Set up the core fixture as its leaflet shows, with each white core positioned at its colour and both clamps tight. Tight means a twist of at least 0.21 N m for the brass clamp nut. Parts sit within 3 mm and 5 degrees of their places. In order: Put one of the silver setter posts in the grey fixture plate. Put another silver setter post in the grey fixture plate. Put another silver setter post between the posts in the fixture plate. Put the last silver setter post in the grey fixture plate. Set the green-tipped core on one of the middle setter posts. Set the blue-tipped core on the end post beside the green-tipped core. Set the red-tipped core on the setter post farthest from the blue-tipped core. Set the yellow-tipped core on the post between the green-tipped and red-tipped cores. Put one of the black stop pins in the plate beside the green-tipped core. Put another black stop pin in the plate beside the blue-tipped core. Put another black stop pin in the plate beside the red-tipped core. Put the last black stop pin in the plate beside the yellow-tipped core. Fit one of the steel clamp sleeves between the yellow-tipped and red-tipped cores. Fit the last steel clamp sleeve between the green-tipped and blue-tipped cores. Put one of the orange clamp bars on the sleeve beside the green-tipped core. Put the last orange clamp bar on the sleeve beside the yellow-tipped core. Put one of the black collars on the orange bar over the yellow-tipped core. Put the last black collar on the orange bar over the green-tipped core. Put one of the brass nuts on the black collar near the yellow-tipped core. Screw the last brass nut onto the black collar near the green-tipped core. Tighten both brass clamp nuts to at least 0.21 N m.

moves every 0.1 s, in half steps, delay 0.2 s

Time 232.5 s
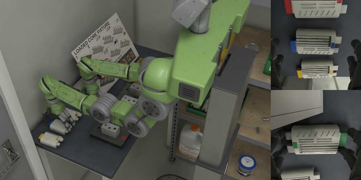C545 R439834570500600500584500446115t518435647i518566647m482549647r482435646e515766555 L402826531500600500589500455126t519574647i518426646m482426646r482574647e468758489

R502480498t500527501i500462501m500465494r500540501
R505458497500504500500t500530501i500457500m500459492r500544500
R511432486500520500500m500459491r500543499
R521418474500538500500t500528500
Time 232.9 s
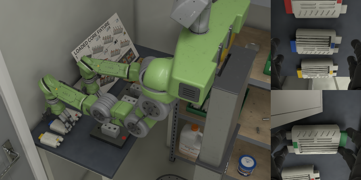C545 R439832570500600500584500446108t518439647i518563647m482548647r482438647e515766555 L402826531500600500589500455126t519574647i518426646m482426646r482574647e468758489

R529430463500554500500
R530454459498560498500
R527474464498552498500
R523486474500544498500
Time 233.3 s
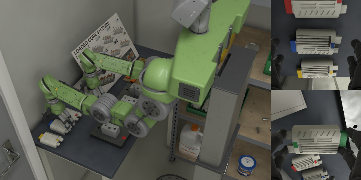C545 R444817564499600500564501423108t518439647i518563647m482548647r482438647e520763552 L402826531501600500589500455126t519574647i518426646m482426646r482574647e468758489

R528488473500554498500
R538486471498572498500
R548486474498586500500
R556488482500596500500
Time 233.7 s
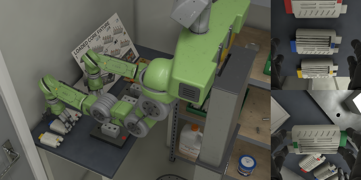C545 R449814558500600500530501405108t518439647i518563647m482548647r482438647e524765549 L402826531501600500589499455126t519574647i518426646m482426646r482574647e468758489

R560492493500600498500
R560494503498600498500
R561498512498600498500e545512500
R561500514498600498500e549504499
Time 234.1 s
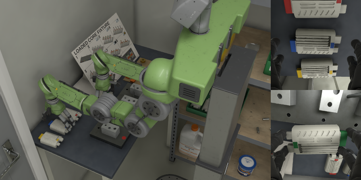C545 R460812555499600500462500407108t518439647i518563647m482548647r482438647e533770548 L403826530500600500589500455126t519574647i518426646m482426646r482574647e468758489

R563500514500602498500e555498498 Le500506502
R563500514500600498500e556494496 Le498512502
R564500514500600498500e552496496
R563500514500598498500e552498496 Le498500502
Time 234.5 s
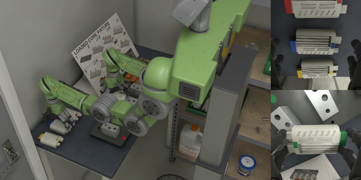C545 R473812558499600500410500457108t518439647i518563647m482548647r482438647e545772547 L402826531501600500589499455126t519574647i518426646m482426646r482574647e468758489

R557504513500592500500e546502494
R549506511500580500500e540506495
R535512509500558498500e525512497 Le500494502
R522516504500534498500e513512498
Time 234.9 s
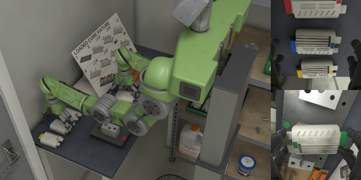C545 R485812561499600500403499524108t518439647i518563647m482548647r482438647e557772546 L403826531500600500589500455126t519574647i518426646m482426646r482574647e468759489

R510510502500516500500e504506499
R504504501500504500500
R502498498
hold
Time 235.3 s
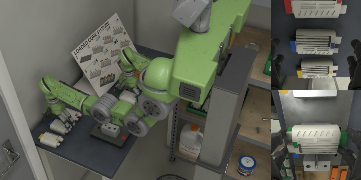C545 R489815562500600500411500545108t518439647i518563647m482548647r482438647e561774545 L403826531500600500589500455126t519574647i518426646m482426646r482574647e468759489

R502498498
R502504498
R502508498
R502508498
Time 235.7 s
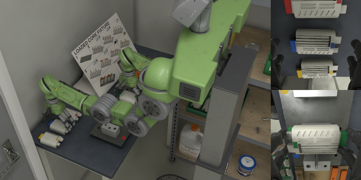C545 R489815562500600500411500545108t518439647i518563647m482548647r482438647e561774545 L403826531500600500589500455126t519574647i518426646m482426646r482574647e468759489

R502508498
R502508500500502500500
R502508500
R502508498500500500500
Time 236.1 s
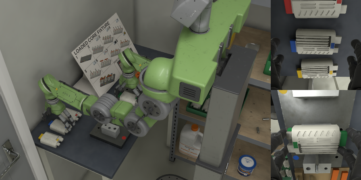C545 R489817562500600500411500545108t518439647i518563647m482548647r482438647e561775545 L402826531500600500589500455126t519574647i518426646m482426646r482574647e468759489

R500508498
R500508498
R502508498
Rr500541499
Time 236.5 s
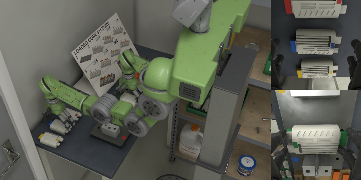C545 R489819562500600500411500545108t518439647i518563647m482548647r482438647e562776545 L403826531500600500589500455126t519574647i518426646m482426646r482574647e468759489

hold
hold
Rt500514501i500478502m500479498r500521502 L500518500t500495500i500506501m500506501r500495500
Rt500501500i500500501m500500501r500501500 L500536502500498502500
R502502498t500499500i500501500m500501500r500499500 L500538500i500506500m500505500
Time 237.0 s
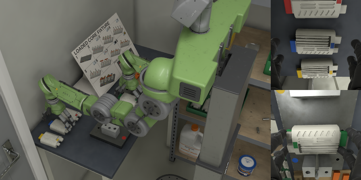C545 R489819562500600500411500545108t518439647i518563647m482548647r482438647e562777545 L403826531500600500589500455126t519574647i518426646m482426646r482574647e468759489

R502500498t500499500i500501500m500501500r500499500 L502528500t500497500i500504500m500504500r500496500
Rt500499500i500501500m500501500r500499501 L500514498t500497500i500504500r500496500
R502496498t500498500i500502500m500502500r500498500 L502506498t500497500i500504500m500504500r500496500
R502482498t500493500i500508500m500513500r500492500 Lt500497500i500504500r500496500
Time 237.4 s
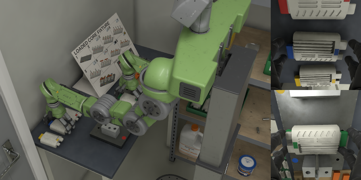C545 R489819562500600500411500545112t518437647i518565647m482550647r482436647e562777545 L402833531500600500590500455119t519568647i518433647m482433647r482568647e467761490

R501468504t500489500m500527498r500492500 Lt500497500i500504500m500503500r500496500
R501464525t500492500m500522499r500494500 Lt500502500i500504500m500499500
R501466551m500511499r500498500 Li500504500r500501500
R498468585 Li500504500
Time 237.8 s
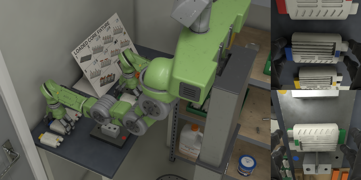C545 R489816562500600500411500545126t518429647i518573647m482563647r482428647e561775545 L402834531500600500590500455110t519565647i518438647m482435647r482563647e467761490

R497472613 Li500504500r500502500
R498472630 Li500504500
R497472634 Li500504500
R499472636 Li500504500
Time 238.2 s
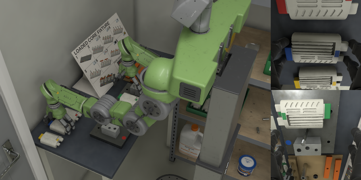C545 R488810579500600499411500545126t518426647i518574647m482574646r482426647e555770549 L402834531500600500590500455109t519567647i518443647m482434647r482565647e467761490

R505474635e455466565 Li500504500e498500502
R528478630 Li500504500
R552482622 Li500505500m500499500
R572490603 Li500505500
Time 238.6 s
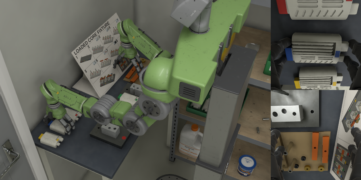C545 R488804607500600499411501545126t518426647i518574647m482574646r482426647e545764561 L402834531500600500590500455104t519568647i518447647m482435647r482565647e467761490

R580496584 Li500505500
R568498558 Li500505500
R548498538 L502496498t500496500i500501500m500501500r500499500
R523498519 L500480498t500485502i500515499m500517503r500483503
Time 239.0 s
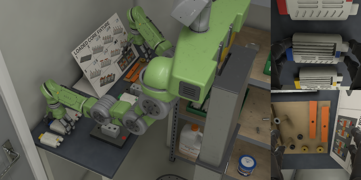C545 R501802630500600499411500545126t518426647i518574647m482574646r482426647e545760571 L402834531500600500590500455100t519567647i518452647m482434647r482565647e467762490

L506462501t500475502i500530496m500533503r500466502
L526444511t500469501i500543490m500543500r500457499
L556436527
L586444543
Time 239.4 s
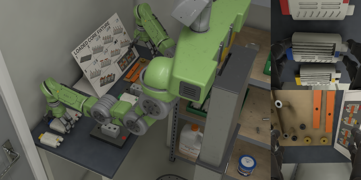C545 R507802636500600499411500545126t518426647i518574647m482574646r482426647e547760573 L402830531499600500590500455095t519563647i518453647m482437648r482562648e468761490

L608454555r500460499
L617462561i500542491
L615464560
L615466560
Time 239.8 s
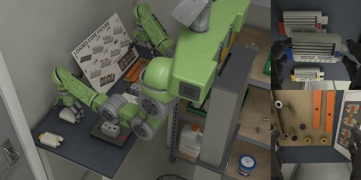C545 R507802635500600500411500545126t518426647i518574647m482574646r482426647e547760573 L418819540499600500589501455094t519562647i518453647m482437648r482561648e479761490

L615466560
L617464561
L617464561
L617464561
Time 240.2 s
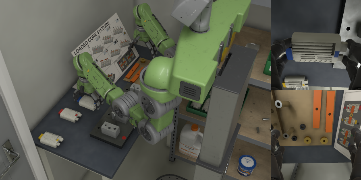C545 R507802636500600500411500545126t518426647i518574647m482574646r482426647e547760573 L439813551498600500589501455094t519562647i518453647m482437648r482561648e491759493

L617464559
L617464561
L615464560
L613464558
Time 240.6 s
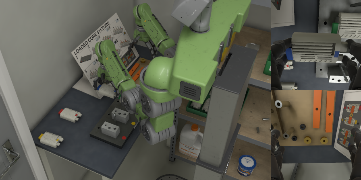C545 R507802636500600500411500545126t518426647i518574647m482574646r482426647e547760573 L463805565499600500590501455094t519562647i518453647m482437648r482561648e500754497

L610470555
L591492546
L571520536502502498500e523508527
R501498496e500494500 L541556520e513532515
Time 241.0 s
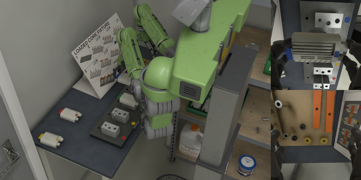C545 R507802636500600500411500545126t518426647i518574647m482574646r482426647e547760573 L490798579499600499590501455094t519562647i518453647m482437648r482561648e508747505

L517578507
L504572499
L501554496
L499528496
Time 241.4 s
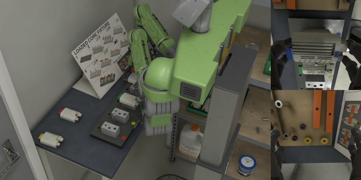C545 R507802636500600500411500545126t518426647i518574647m482574646r482426647e547759572 L500805585499600499589500455094t519562647i518453647m482437648r482561648e511751509

hold
hold
hold
L501498496
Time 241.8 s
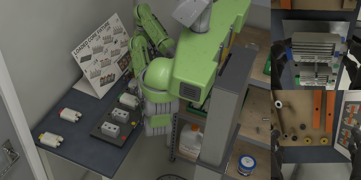C545 R507802635500600500411500545126t518426647i518574647m482574646r482426647e547759572 L500815585500600500589500455094t519562647i518453647m482437648r482561648e511755508

hold
R499498496
hold
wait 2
L501500496500498500500
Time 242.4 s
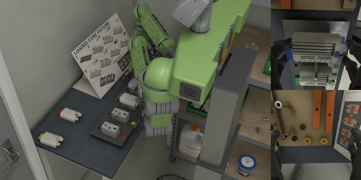C545 R507802635500600500411500545126t518426647i518574647m482574646r482426647e547759572 L500815585500600500589500455094t519562647i518453647m482437648r482561648e511755508

L501504494500494500500
L501508494500494500500
L501508494500496500500
L501506496
L501508496
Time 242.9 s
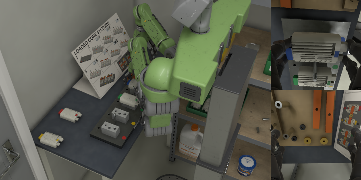C545 R507802635500600500411500545126t518426647i518574647m482574646r482426647e547759572 L500816585500600500590500457094t519562647i518453647m482437648r482561648e511755508

L502508498
L502506498
R501496496 L500506498
L501506496
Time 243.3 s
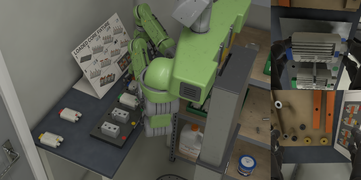C545 R507802635500600500411500545126t518426647i518574647m482574646r482426647e547759572 L500818584500600500591500458094t519562647i518453647m482437648r482561648e511756508

R501498496 L501506496
hold
hold
hold
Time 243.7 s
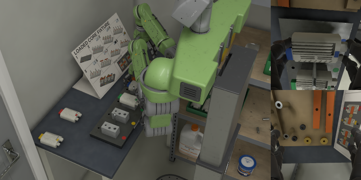C545 R507802635500600500411500545126t518426647i518574647m482574646r482426647e547759572 L500819585500600500591501458094t519562647i518453647m482437648r482561648e512757508

L501504496t500485502i500522498m500521502r500480502
Lt500499500i500500501m500500501r500500501
L501502496t500501500i500499500m500499500r500501500
Lt500501500i500499500m500499500r500501500
Lt500502500i500499499m500499500r500501500
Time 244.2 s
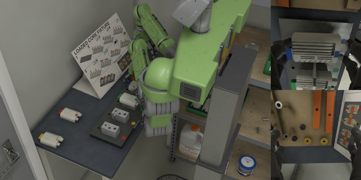C545 R507802635500600500411500545126t518426647i518574647m482574646r482426647e547759572 L500819585499600500591500458097t519564647i518451647m482435647r482562648e511756508

L500496498t500502500i500498500m500498500r500502500
L501486496t500506500i500487500m500493500r500509500
L501476496t500506501i500478500m500493500r500509500
L501482496t500505500r500507499
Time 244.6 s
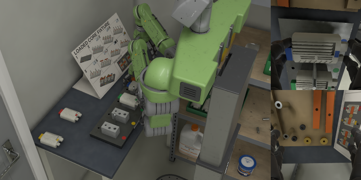C545 R507802635500600500411500545126t518426647i518574647m482574646r482426647e547759572 L500820584500600500591500458101t519566647i518450647m482434647r482564648e511757508

Lt500503499i500488499
Lt500502500
L500498498
Lm500500499
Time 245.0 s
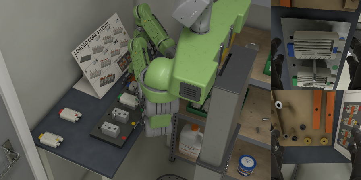C545 R507802635500600500411500545126t518426647i518574647m482574646r482426647e547759572 L500817584500600500591500458126t519573646i518427646m482426647r482573647e511755508

hold
L501498496
Lm500499500
L501498496
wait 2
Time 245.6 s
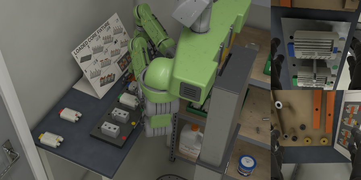C545 R507802635500600500411500545126t518426647i518574647m482574646r482426647e547759572 L500816584500600500591500458126t519574647i518426646m482426646r482574647e511755508

L499482494t500494499i500506500m500506500r500494500
L492466488500504500500t500488499i500512500m500511500r500489500
L475462469500516500500i500512500m500511500r500489500
Re500498502 L456470445500530500500t500491500i500512500m500511500r500489500e485512461
L436484421500542500500t500493500i500512500m500511500r500489500e482522444
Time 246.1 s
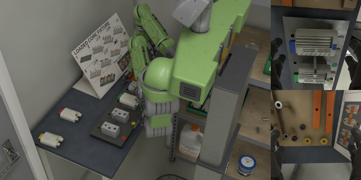C545 R507802635500600500411500545126t518426647i518574647m482574646r482426647e547759572 L499813584500600500590500457119t519568647i518433647m482432647r482567647e511754507

Re500496502 L423494410498550500500t500494500i500512500m500511500r500489500e479528439
L410502414498554500500t500495500i500505500m500509500r500491500
L402510426498556500500t500494500i500504500m500504500r500496500
L392516449498558502500t500492500m500503500r500497500
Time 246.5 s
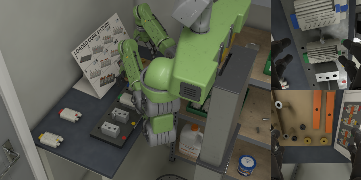C545 R507802635500600500411500545126t518426647i518574647m482574646r482426647e547759572 L487809569500600501575501434093t519557647i518448647m482446647r482554647e508758495

L384520466498558502500t500497501i500512500m500510500r500490500
L382522478500558502500t500501500i500501500m500501500r500499500
L382522480500558502500t499500500i500501500m500501500r500499500
L382522480500556502500t500497500i500496500m500497500r500504500
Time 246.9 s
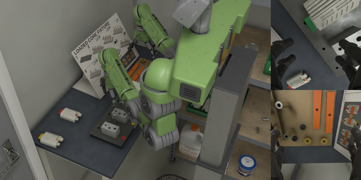C545 R507802635500600500411500545126t518426647i518574647m482574646r482426647e547759572 L465812558500600500542500409081t519550647i518453647m482452647r482547647e501763491

L380522479500556502500t500497500
L380522479502556502500i500498500
L384522480502556502500
L392522481502552502500
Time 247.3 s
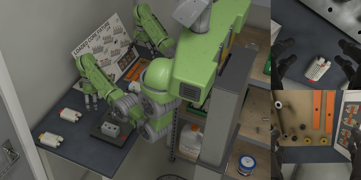C545 R507802635500600500411500545126t518426647i518574647m482574646r482426647e547759572 L443817555501600499507499400080t518549647i518454647m482453647r482547647e488764495

L407524484502544502500
L437526488502530502500
L467526492501518504500
L489516496
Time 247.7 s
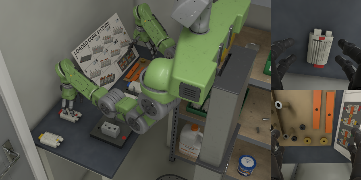C545 R507802635500600500411500545126t518426647i518574647m482574646r482426647e547759572 L417823551502600499465500406080t518548647i518452647m482453647r482548647e473760499

L498504498
hold
hold
L502520500t500497500i500503500m500502500r500498500
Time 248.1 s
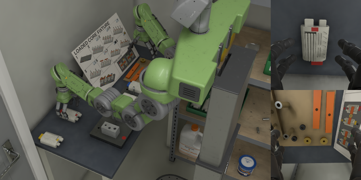C545 R507802635500600500411500545126t518426647i518574647m482574646r482426647e547759572 L412826550500600500458500409080t518548647i518452647m482453647r482548647e471760499

L504540503t500495500i500505500m500504500r500496500
L504542503
L502530500502500500500t500497500i500505500m500504500r500496500
L502518498t500496500i500505500m500504500r500495500
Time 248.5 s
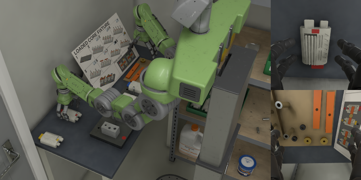C545 R507802635500600500411500545126t518426647i518574647m482574646r482426647e547759572 L412831550500600500458500409075t518546647i518454647m482454647r482547647e470761500

Lt500496500i500505500m500504500
Lt500496500i500505500m500505500r500495500
Lt500495500i500505500m500505500r500495500
Lt500495500i500505500m500505500r500495500
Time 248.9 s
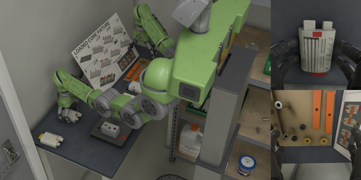C545 R507802635500600500411500545126t518426647i518574647m482574646r482426647e547759572 L412835551500600500458500409066t518542647i518459647m482458647r482542647e470762500

Lt500500499i500501500m500505500r500495500
Lt500496499i500506499m500507499r500494499
L501496496t500485497i500521495m500521495r500480495
L501482496t500475494i500534490m500533490r500466490
L505464497t500472492i500538487m500538487r500462487
